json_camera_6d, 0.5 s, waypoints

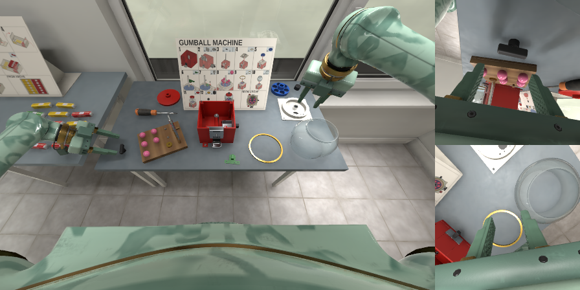R 301 -145 476, 10 33 94, 87 43 -25, 40. L -411 -4 578, 69 23 69, -21 -84 50, 68. Base. Head 0 60. Camera 560, 0 -50 -86
{"right": {"position": [0.301, -0.145, 0.476], "rotation": [0.484, -0.839, 0.247, 0.869, 0.429, -0.246], "gripper": 0.040}, "left": {"position": [-0.411, -0.004, 0.578], "rotation": [-0.696, 0.487, 0.527, -0.213, -0.841, 0.497], "gripper": 0.068}, "base": [0.000, 0.000, 0.000], "head": [-0.007, 1.042]}

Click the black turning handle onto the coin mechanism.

{"right": {"position": [0.301, -0.144, 0.477], "rotation": [0.484, -0.839, 0.248, 0.869, 0.429, -0.246], "gripper": 0.040}, "left": {"position": [-0.409, -0.001, 0.582], "rotation": [-0.932, 0.326, 0.156, -0.210, -0.840, 0.500], "gripper": 0.068}, "base": [0.000, 0.000, 0.000], "head": [-0.007, 1.042]}
